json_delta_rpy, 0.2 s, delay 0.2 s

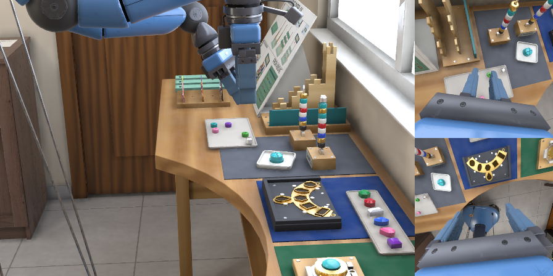R 567 -2 227, 1 1 -100, 28 -96 -1, 94. L 480 364 101, 54 -4 -84, -6 -100 0, 27. Base. Camera 804 -1115 553, -25 90 -35, 97 26 -3

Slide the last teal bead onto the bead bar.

{"left": {"position": {"x": -23.5, "y": 8.7, "z": -14.6}, "rotation": {"roll": 0.0, "pitch": 0.0, "yaw": 0.5}}}
